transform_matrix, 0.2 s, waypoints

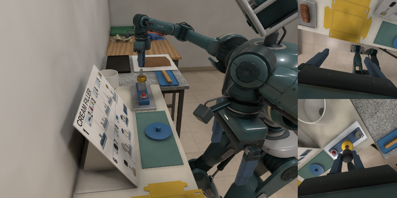R 444 -362 197, 0 -1 -100, -41 -91 1, 30. L 321 350 237, 0 -1 -100, 0 -100 1, 110. Base. Camera 531 646 567, -11 -86 -50, -99 12 0
right matrix: 0.913 -0.408 0.002 0.444 -0.408 -0.913 -0.007 -0.362 0.005 0.005 -1.000 0.197; gripper: 0.030
left matrix: 1.000 0.002 0.003 0.321 0.002 -1.000 -0.005 0.350 0.003 0.005 -1.000 0.237; gripper: 0.110
base: 0.000 0.000 0.000

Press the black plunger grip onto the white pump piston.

right matrix: 0.908 -0.418 0.004 0.444 -0.418 -0.908 -0.006 -0.361 0.006 0.004 -1.000 0.189; gripper: 0.000
left matrix: 1.000 0.002 0.000 0.321 0.002 -1.000 -0.001 0.349 0.000 0.001 -1.000 0.236
